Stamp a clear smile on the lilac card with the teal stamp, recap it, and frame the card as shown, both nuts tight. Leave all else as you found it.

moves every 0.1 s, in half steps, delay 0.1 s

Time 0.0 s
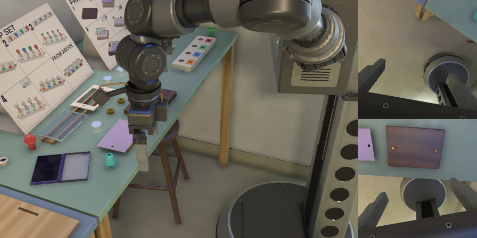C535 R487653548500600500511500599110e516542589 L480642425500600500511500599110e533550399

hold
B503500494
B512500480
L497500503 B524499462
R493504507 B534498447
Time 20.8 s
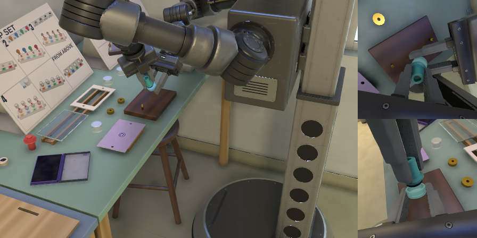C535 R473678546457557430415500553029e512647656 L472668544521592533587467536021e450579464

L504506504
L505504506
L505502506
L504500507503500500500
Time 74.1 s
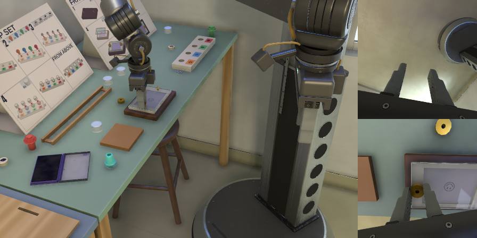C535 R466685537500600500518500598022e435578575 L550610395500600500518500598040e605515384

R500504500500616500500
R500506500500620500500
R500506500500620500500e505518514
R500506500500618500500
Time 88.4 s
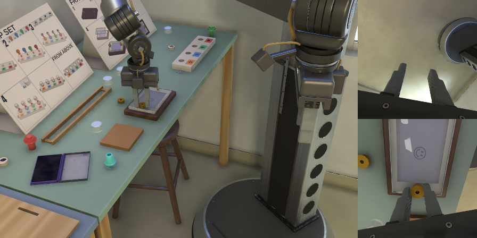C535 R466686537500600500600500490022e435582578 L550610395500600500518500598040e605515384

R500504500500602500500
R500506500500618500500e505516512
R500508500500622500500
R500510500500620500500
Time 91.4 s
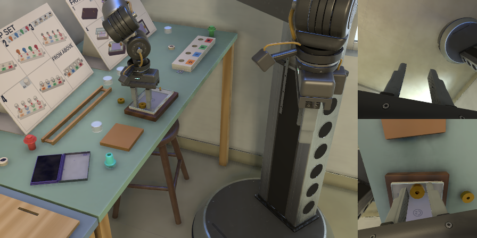C535 R466687537500600500403500525039e440594587 L550610395500600500518500598040e605515384

R501490499500496500500
R500482500500484500500
R494472505500464500500
R482466516500442500500
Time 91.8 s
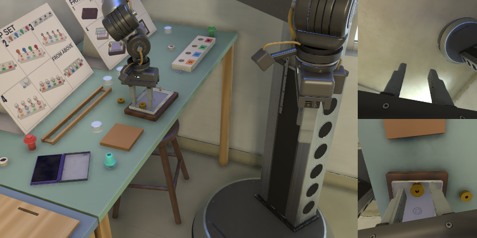C535 R466685537500600500402500522041e440593586 L550610395500600500518500598040e605515384

R470472530500422500500
R459484541500410500500e491464549
R453498546499402499500e496468555
R450506549500398500500e499472555
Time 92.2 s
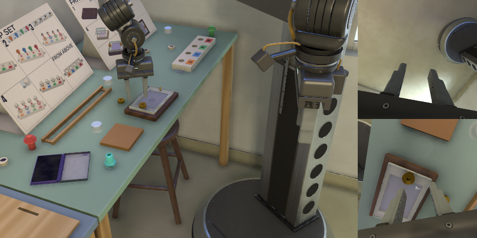C535 R462680542500600500403500475041e438587592 L550610395500600500518500598040e605515384

R451512548500394500500e504478551
R454514545500394500500
R459516538500396500500
R469516531500402500500
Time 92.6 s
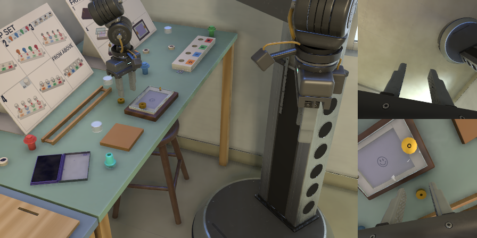C535 R452681550500600500441500420041e438582602 L550609395500600500518500598040e605515384

R476512522500408500500
R485508514500414500500
R491506508500434500500
R497502503499464501500
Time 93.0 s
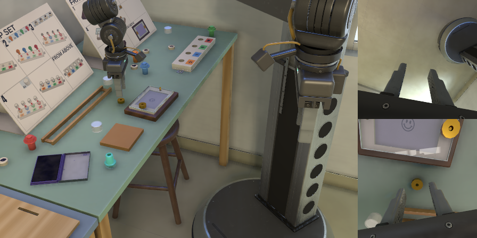C535 R447684555500600500499500400041e439581606 L550610395500600500518500598040e605515384

R499500501
hold
hold
R500510500e498500491
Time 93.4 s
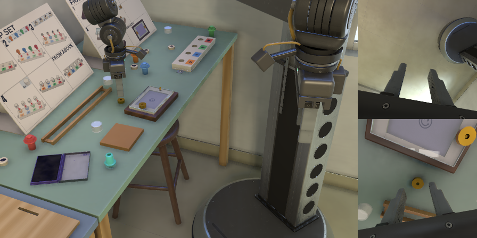C535 R447684556500600500515500401041e439581607 L550610395500600500518500598040e605515384

R499522499
R499536499
R499542499
R499538501
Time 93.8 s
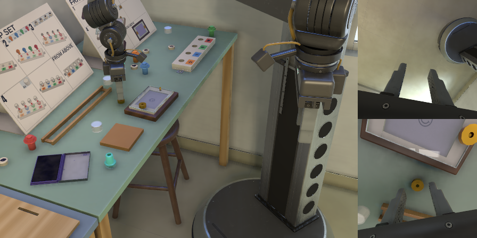C535 R446688556500600500515500401041e439582605 L550610395500600500518500598040e605515384

R499526501
R500514500
R500506500500500500500
hold
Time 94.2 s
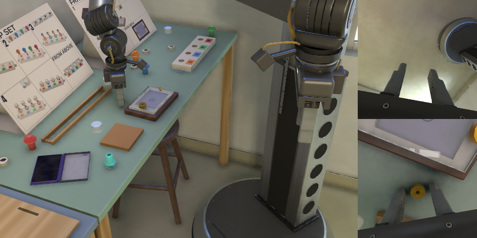C535 R446694556500600500514500401041e440585604 L550610395500600500518500598040e605515384

hold
R500498500500500500460
R500498500500500500460
R500500500500500500460
hold
R500500500500500500473
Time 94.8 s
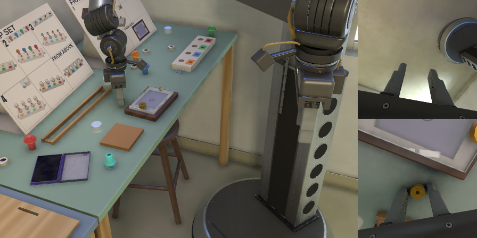C535 R446694556500600500514500401027e440585604 L550610395500600500518500598040e605515384

hold
R500498500
R500482500
R501464499500496500500
R503446500500468500500
